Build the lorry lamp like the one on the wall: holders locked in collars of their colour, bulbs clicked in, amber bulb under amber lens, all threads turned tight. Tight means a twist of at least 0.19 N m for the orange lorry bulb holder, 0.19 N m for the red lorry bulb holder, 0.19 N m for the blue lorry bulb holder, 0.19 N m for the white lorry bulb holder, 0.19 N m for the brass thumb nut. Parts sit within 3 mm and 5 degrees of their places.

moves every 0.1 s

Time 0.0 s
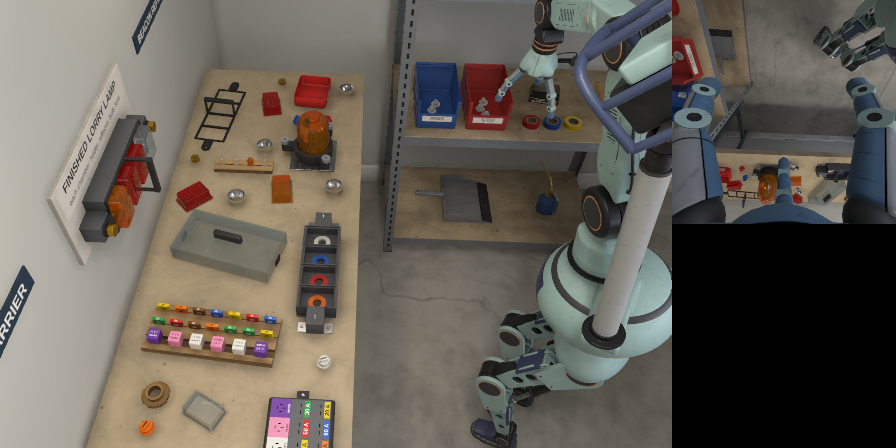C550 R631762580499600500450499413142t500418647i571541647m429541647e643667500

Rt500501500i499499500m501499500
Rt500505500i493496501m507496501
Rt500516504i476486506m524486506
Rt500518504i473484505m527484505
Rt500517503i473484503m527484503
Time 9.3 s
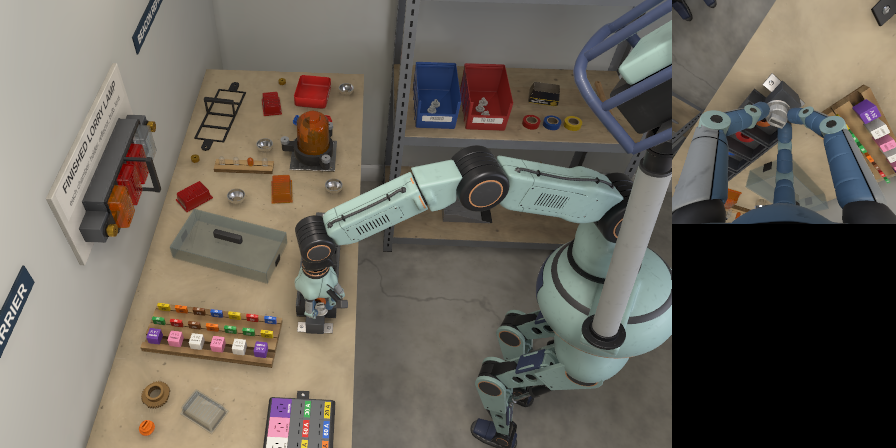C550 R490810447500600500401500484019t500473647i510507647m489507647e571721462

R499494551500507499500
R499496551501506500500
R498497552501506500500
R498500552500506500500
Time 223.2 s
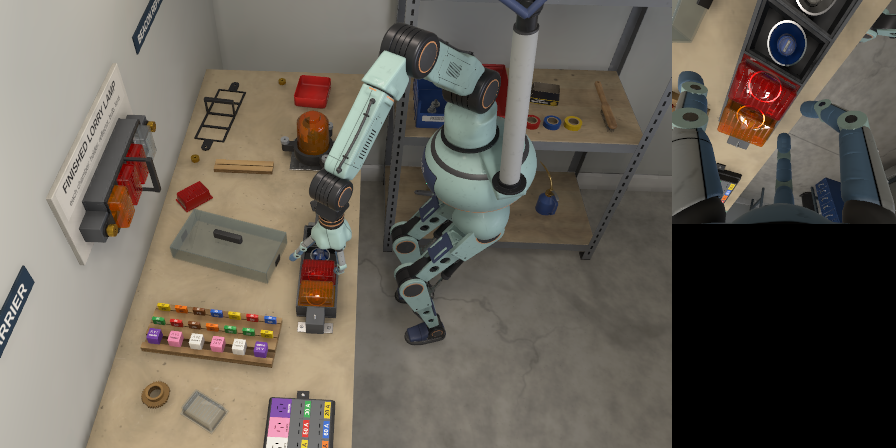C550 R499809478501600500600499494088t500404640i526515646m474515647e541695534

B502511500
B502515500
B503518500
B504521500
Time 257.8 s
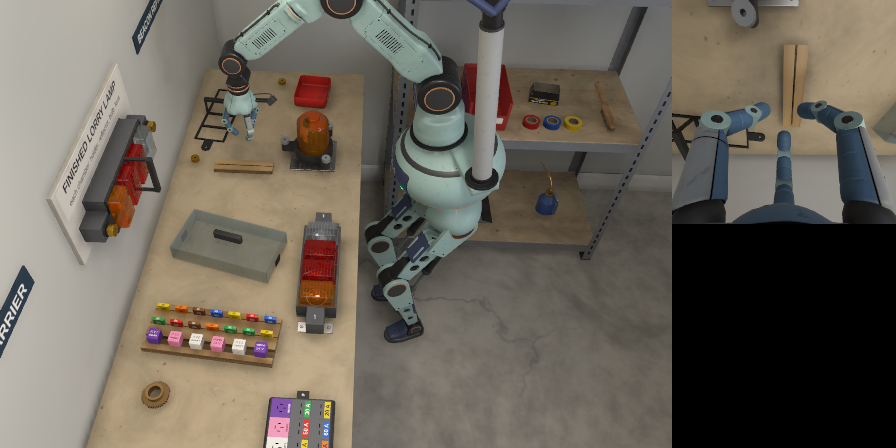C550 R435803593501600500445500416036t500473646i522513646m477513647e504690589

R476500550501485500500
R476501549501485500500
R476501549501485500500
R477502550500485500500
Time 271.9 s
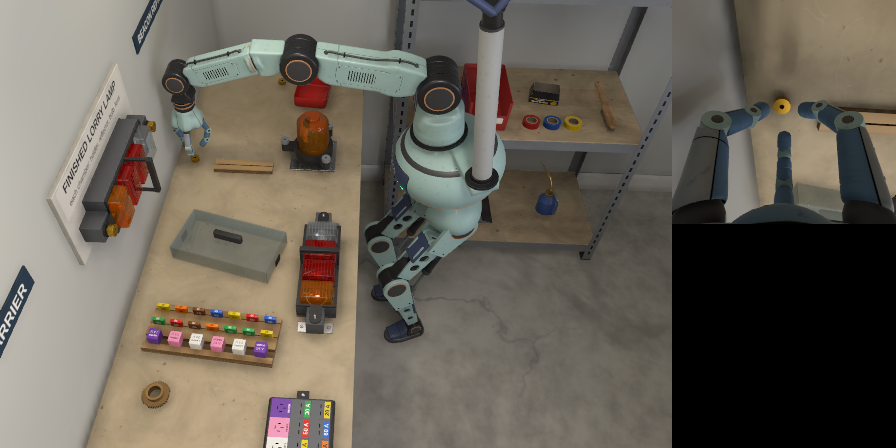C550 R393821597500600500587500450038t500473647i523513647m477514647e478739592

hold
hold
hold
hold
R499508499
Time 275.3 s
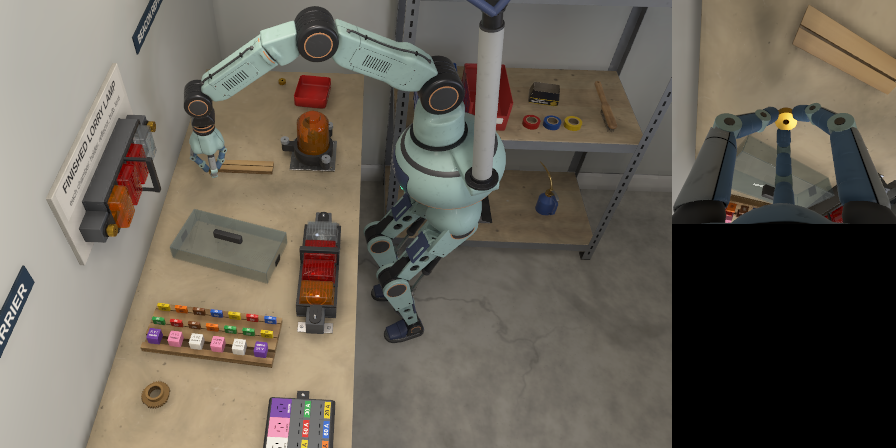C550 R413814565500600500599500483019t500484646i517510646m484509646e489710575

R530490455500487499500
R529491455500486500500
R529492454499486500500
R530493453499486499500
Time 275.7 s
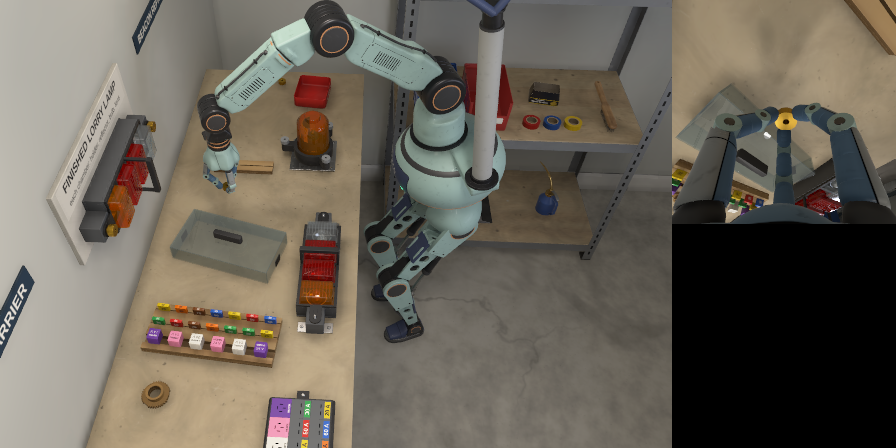C550 R428810543499600500600501506020t500484646i517509646m484509646e497701566

R531493453500486499500
R530493453500486500500
R529494455500487500500
R530495454500487499500
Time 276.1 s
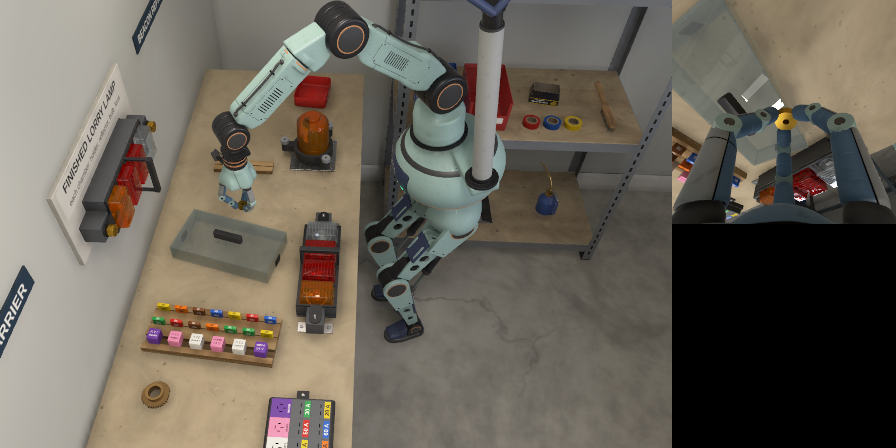C550 R441807522499600501596501527020t500484646i517509646m484509646e504696557

R530495454499487499500
R530495453499486499500
R530496453500486500500
R529497454500487500500m520492489
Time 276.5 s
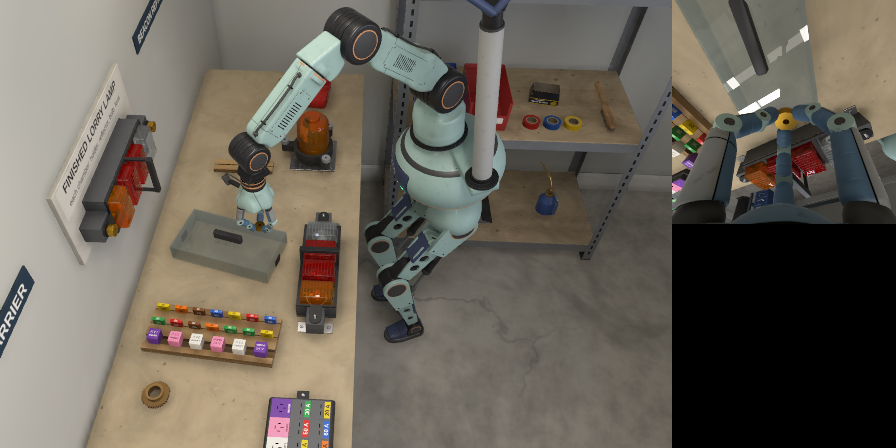C550 R454805502499600501589500546020t500484646i517509646m484509646e510695549

R530497454499487500500
R531497454499486499500
R531498454500486499500
R530499453500486500500
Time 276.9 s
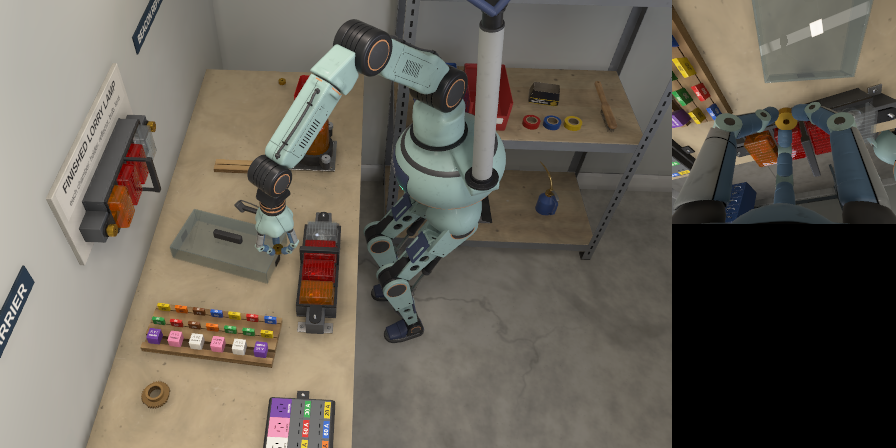C550 R467804482500600501577500563020t500485646i517509646m485511646e516696539

R530499453500486500500i479491489m519490489
R530500454499488500500
R530502454499493500500t500508496i484495492m514493493
R530503454t500509496i484494492m515493492
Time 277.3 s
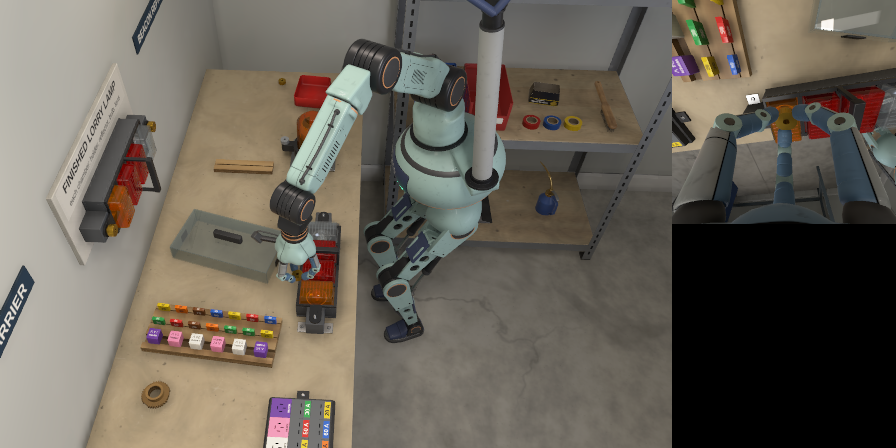C550 R480805462500600500568500574020t500484646i517510646m484510646e521701529

R530506454
R528509458i483493491
R519513470i482492491m516492492
R510515484t500511494i480491489m518491490
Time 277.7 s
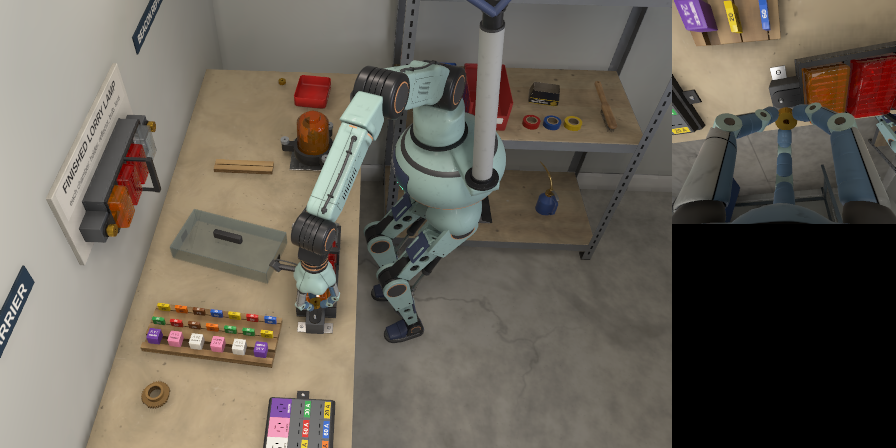C550 R490809446500600501568500574020t500484646i517510646m484510646e526710518

R504510494t500512494i479491488m519490489
hold
Rm520490489
Rm520491489
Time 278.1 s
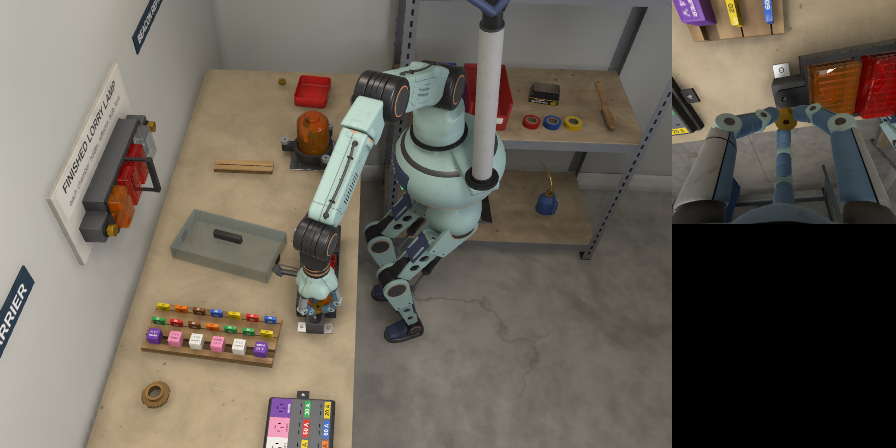C550 R491811446500600500568500574020t500485646i516510646m484509646e526712517

hold
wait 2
R496507500500499499500
R493513500501499498500
R494514500i480490489m521492489
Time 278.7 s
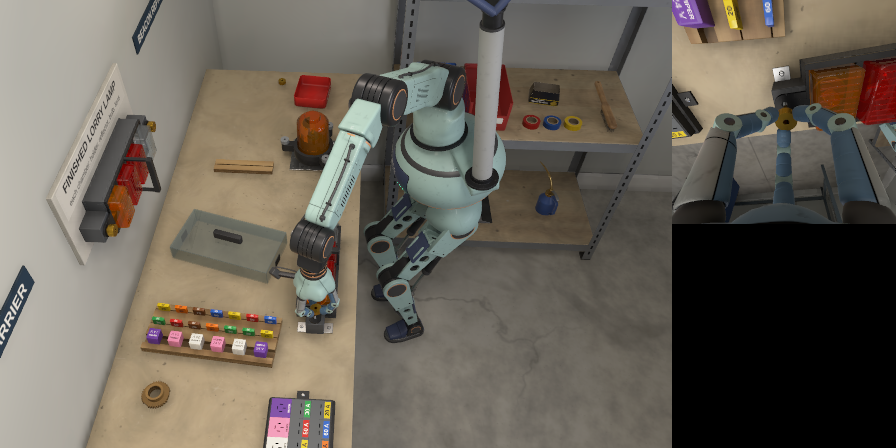C550 R489814446501600501567499574020t500485646i516510646m484509646e525715516

R497510500
R500508501
R500507500
hold
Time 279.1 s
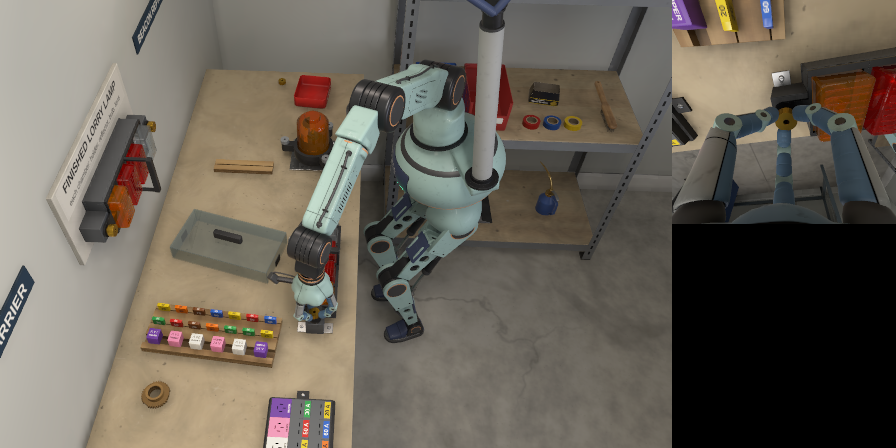C550 R489818446502600501567498574020t500485646i517510646m484510646e524718515

hold
hold
R499500501500525500500
R498500502500550500500
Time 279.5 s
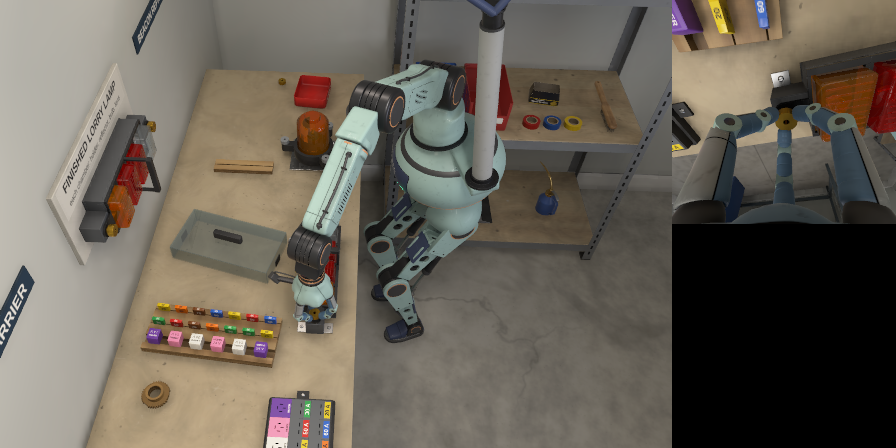C550 R489818446502600501577498564020t500485646i517510646m484510646e524718515

R498500502500559500500
R499500502500560500500
R499500502500559500500
R500500502500559500500
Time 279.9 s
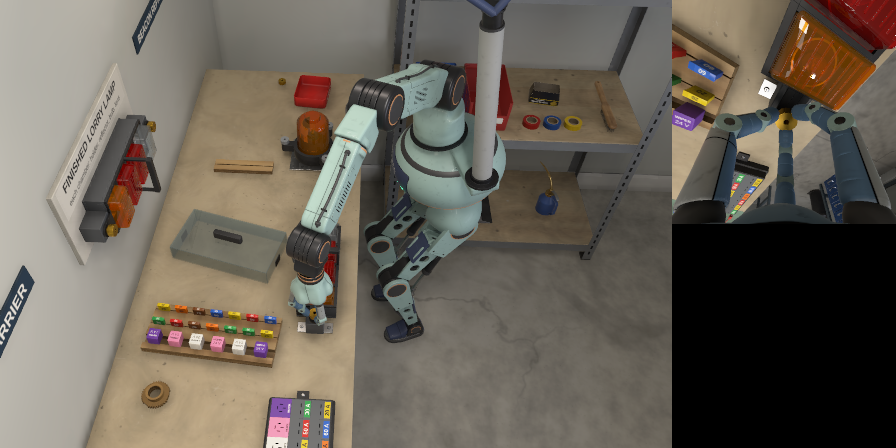C550 R488818446502600499598498481020t500485646i517509646m485512646e523717516

R500500502500560500500t500511495i478493489
R501500502500559500500
R501500501500560500500m519488488
R501500501500559500500
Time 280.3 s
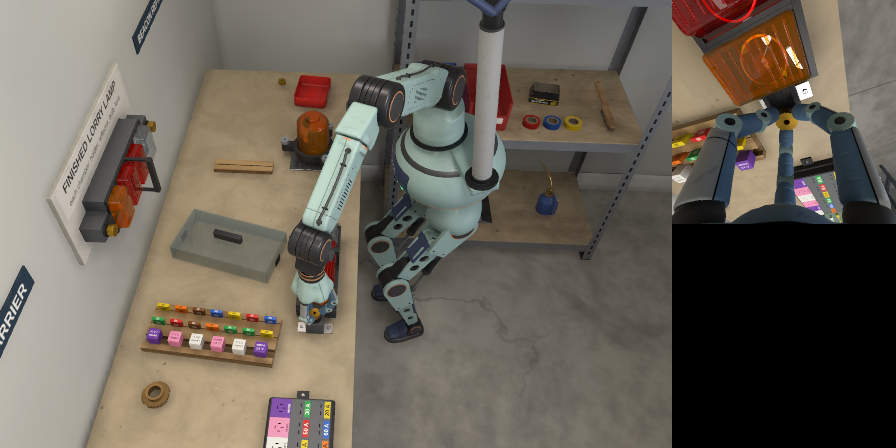C550 R489818447501600499547498412020t500485646i518509646m485512646e524715516

R501500500500560500500
R502500500500559500500i477494488
R502500500500560500500
R501500499499560500500
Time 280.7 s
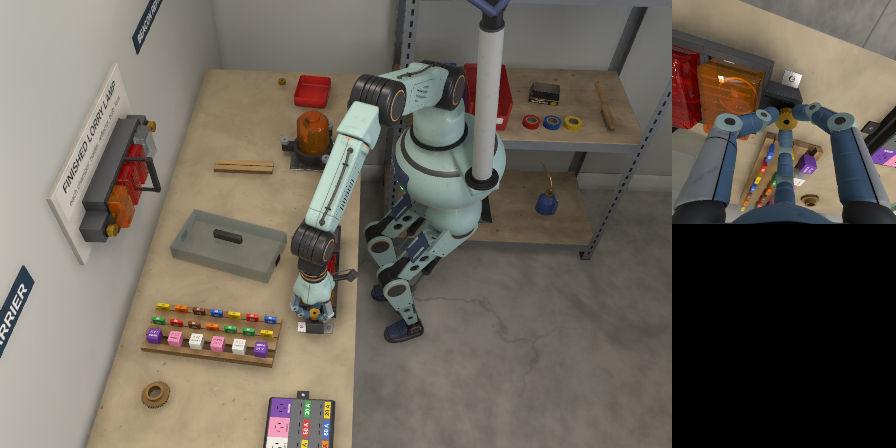C550 R489818447500600499461499408020t500485646i517509646m485511646e524715516

R501500499499560501500
R501499498500560500500
R500500498500559500500
R500500498500560500500
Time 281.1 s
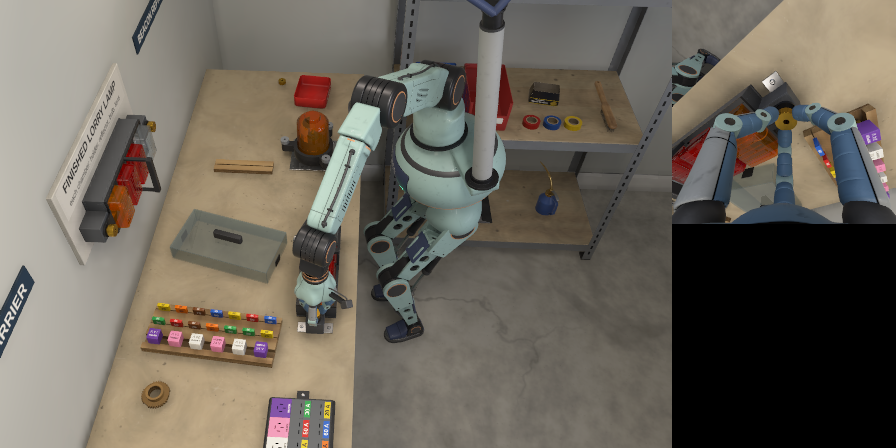C550 R490818446499600500404499473020t500484646i517509646m484510646e525715516

R500499498499559500500
R499500498499559500500
R499500499500560500500
R498499499500560500500
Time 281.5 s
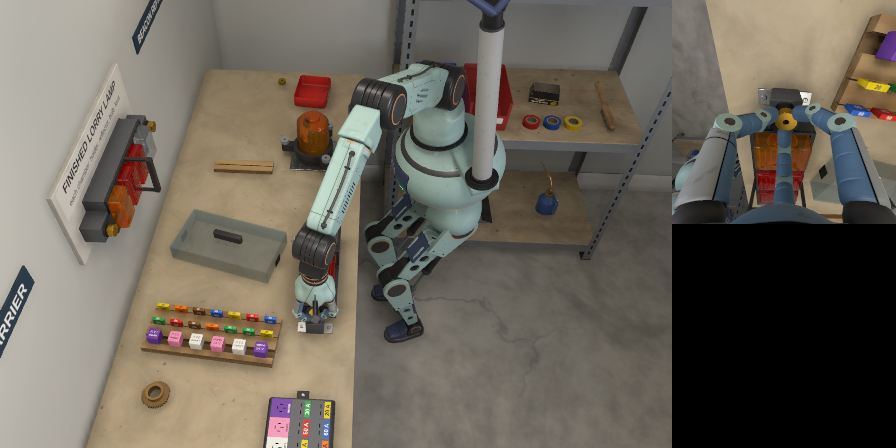C550 R490818446500600501418499557020t500485646i516510646m484510646e525717515

R498499499500560501500
R498499499500559501500
R498499500500560500500
R498499500499556500500
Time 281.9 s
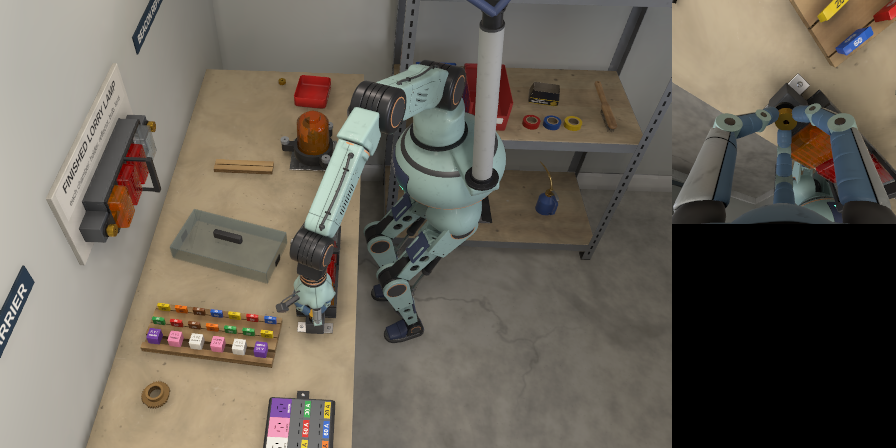C550 R489818445501600502494498600020t500485646i516510646m483510646e524718515

R499499500500534501500
R499499500500513500500
hold
R500499500500500500500
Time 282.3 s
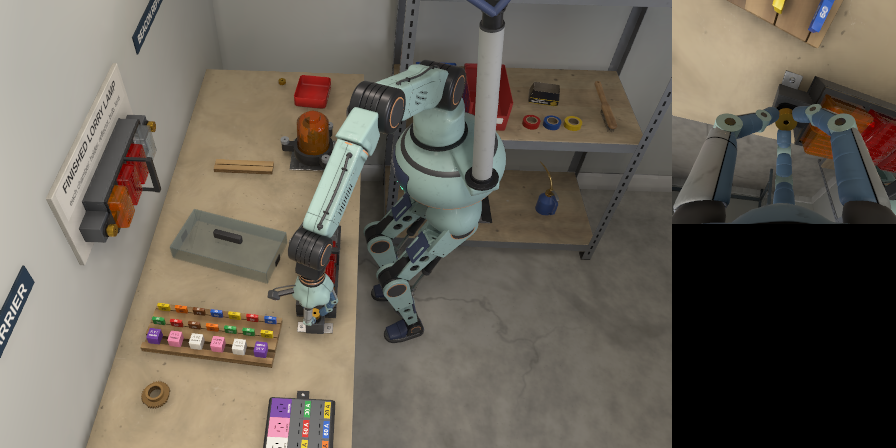C550 R489818445501600501525498597020t500485646i516511646m483510646e524718515

hold
Rt500508496i484494492m516492492
Rt500503499i494498498m506497498
Rt500499500i501500500m499501500
Rt500497500i503502500m497502500
Rt500496500i503502500
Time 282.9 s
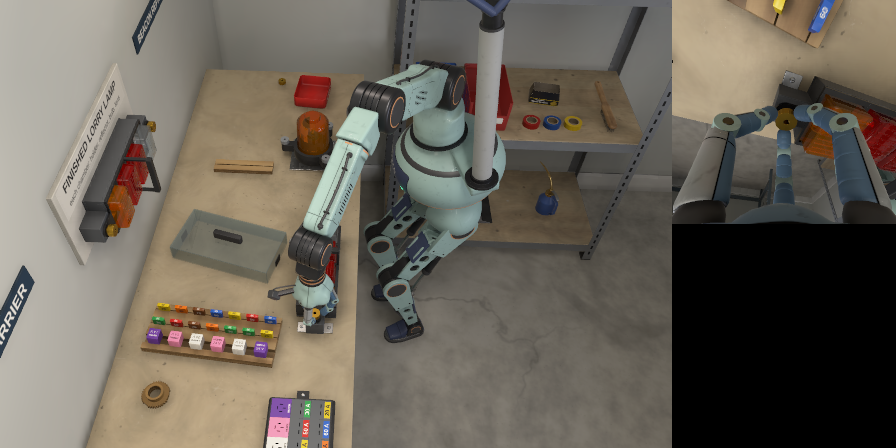C550 R489818445501600501525498597025t500482646i518512646m480511647e524718515

Rm498501500
Rt500496500i500500499m499500500
Ri500499500m501500500
Rm501500500
R500499500t500499500
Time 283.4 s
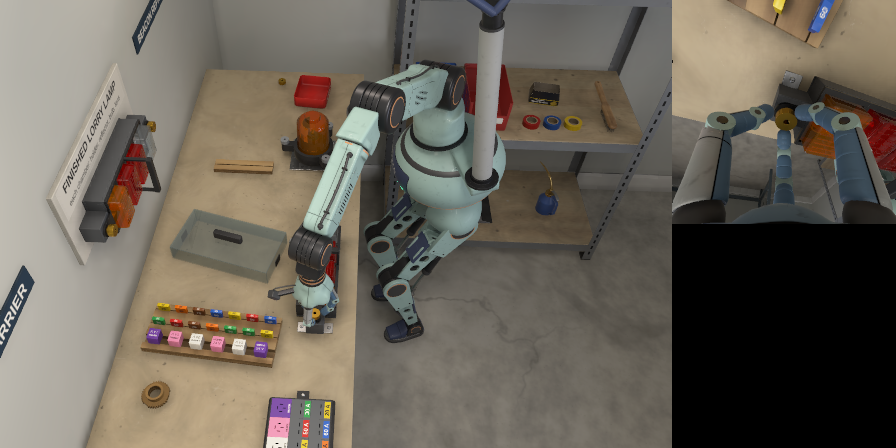C550 R489818445501600501525498597029t500478646i519512646m480512647e524718515

R500499501500496500500t500499500
R500498501500477500500i501500500
R500497501500456500500
R500498501500447500500
